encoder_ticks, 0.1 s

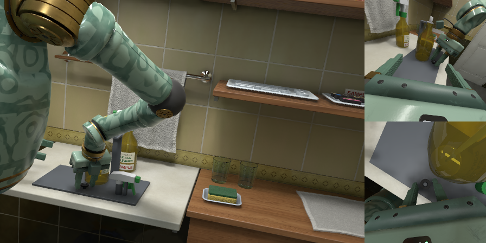R joints 61 23 -109 90 -145 50 13, 382 -38 877, 17 30 -94, 87 -49 0, 37. L joints -7 36 -34 97 143 -26 70, 357 109 957, 56 -80 -19, -82 -57 1, 110. Torso joints 501. Base. Camera -447 -712 1369, 89 40 -24, 43 -89 13
2742,2311,802,3075,393,2619,2191,37,1970,2457,1660,3155,3676,1755,2842,110,501,0,0,2048

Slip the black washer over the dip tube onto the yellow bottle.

2743,2311,802,3075,395,2620,2190,22,1970,2457,1660,3155,3676,1755,2842,110,501,0,0,2048
